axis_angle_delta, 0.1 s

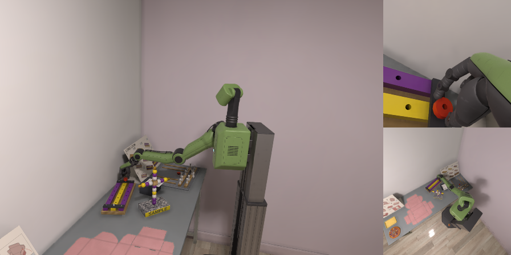R 714 -290 74, 0 0 -100, 95 -31 0, 4, tips 0 32 124, 31 57 124, 7 45 69, -10 42 62. Base. Camera 305 1237 895, -3 -96 -26, -100 1 6

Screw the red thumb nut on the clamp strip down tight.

position: 0.0 0.0 0.0; gripper: 0.0; thumb: 1.0 0.7 0.0; index: -0.6 -0.8 -0.2; middle: 0.0 0.0 -0.1; ring: 0.0 0.0 0.0
base: 0.0 0.0 0.0
